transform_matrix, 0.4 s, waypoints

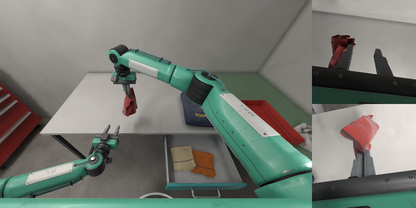R 634 161 1058, -1 0 -100, -1 100 0, 3. L 499 244 915, 98 -6 -17, 7 100 5, 44. Base. Head 0 45. Camera 137 3 1469, 70 0 -71, 0 -100 0
right matrix: -1.000 -0.015 -0.013 0.634 -0.015 1.000 0.003 0.161 0.013 0.004 -1.000 1.058; gripper: 0.003
left matrix: -0.169 0.068 0.983 0.499 0.065 0.996 -0.057 0.244 -0.984 0.054 -0.172 0.915; gripper: 0.044
base: 0.000 0.000 0.000
head: 0.001 0.785

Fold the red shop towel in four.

right matrix: -1.000 -0.015 -0.003 0.665 -0.015 1.000 0.004 0.189 0.003 0.005 -1.000 1.061; gripper: 0.000
left matrix: -0.116 -0.003 0.993 0.499 -0.013 1.000 0.002 0.243 -0.993 -0.013 -0.116 0.916
head: 0.001 0.786
